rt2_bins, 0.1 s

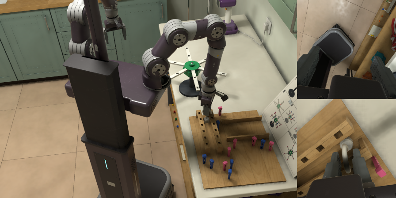R 209 -393 84, 0 0 -100, 100 2 0, 24. L 413 219 273, 0 0 -100, 64 -77 0, 94. Base. Camera -1031 -707 1363, 65 34 -68, 40 -91 -7

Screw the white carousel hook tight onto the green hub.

0 128 128 128 128 128 128 255 128 128 128 128 128 128 0 128 128 128
